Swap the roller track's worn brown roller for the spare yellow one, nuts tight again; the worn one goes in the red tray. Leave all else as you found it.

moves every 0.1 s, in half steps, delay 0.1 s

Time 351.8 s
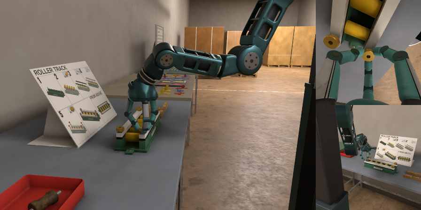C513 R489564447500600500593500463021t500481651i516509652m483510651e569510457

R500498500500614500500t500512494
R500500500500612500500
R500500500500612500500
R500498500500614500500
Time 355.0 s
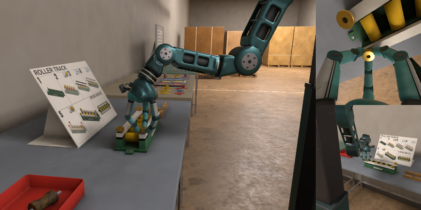C513 R489564447499600500592501540022t500481652i517510652m483510652e571511462

R500500500502438498500t500498499i501501499m499501499
R500500502500408498500i502501499m499501499
R500500502498394500500t500496500i504502500m496502500
R500500500498390500500t500495501i504503501m496502501
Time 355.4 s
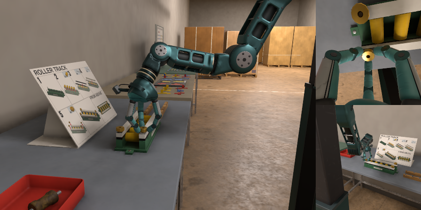C513 R489564448500600501566499575026t500478651i519511651m481511651e566509464

R500500498500388500500t500495501
R498500500500390500500i502501501m498501501
R498500500500390500500t500499500
R500500500500390500500
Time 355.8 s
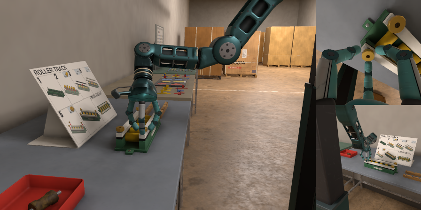C513 R489564448499600501491499600036t500473652i522513652m478513652e553502466

R500500500500390500500
R500498500502392502500
R500498498502390504500
R502498498502390504500
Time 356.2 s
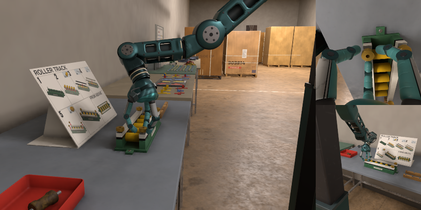C513 R489565448498600500421498561036t500473652i523513653m477513652e540490463

R500498498504390502500
R500500498504390502500
R500500498504390500500
R500500500506392498500
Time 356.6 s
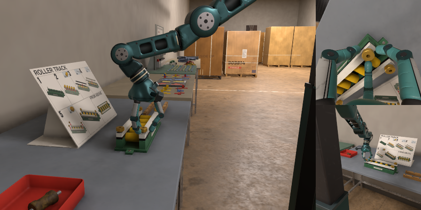C513 R489564448496600499401496484036t500473652i523513653m477513652e534482455

R498500498506390498500
R500500498504390498500
R500500498502392498500
R500500500502390498500
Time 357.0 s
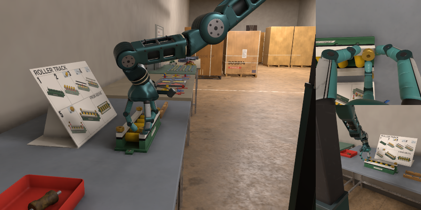C513 R489564447499600499444499417036t500473652i523513653m477513652e541489450

R502502500502390500500
R502502500502390500500
R502500500500390500500
R502500500500390500500
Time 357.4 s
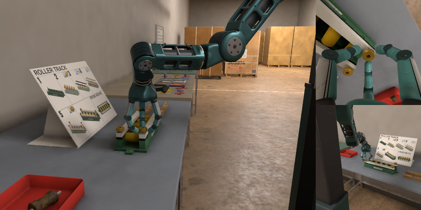C513 R489564447500600500521500402036t500473652i523513653m477513652e555501451

R502502500500390502500
R500500502500390502500
R500500502498392500500
R500500502498398500500
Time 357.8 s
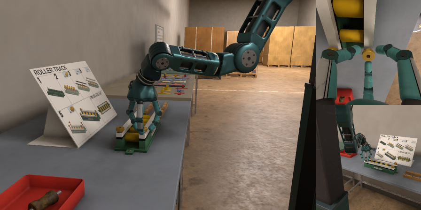C513 R489564447500600500586500449036t500473652i523513653m477513652e567509456

R500500500500436502500
R500500500500476502500
hold
hold
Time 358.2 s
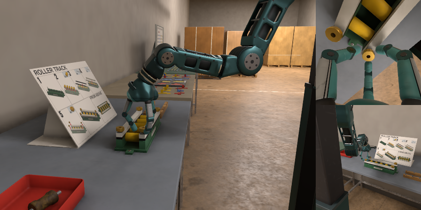C513 R489564448500600501600500496036t500473652i523513653m477513652e571511460

hold
hold
hold
R502502500
hold
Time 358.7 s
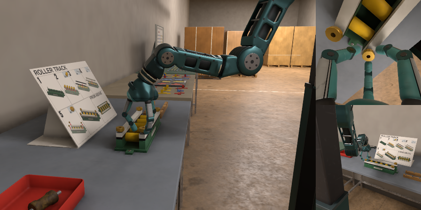C513 R489564448500600500600500495036t500473652i523513653m477513652e571511460

hold
hold
Rt500504500i495497500m504498500
hold
Rt500504500i495497500m504497500
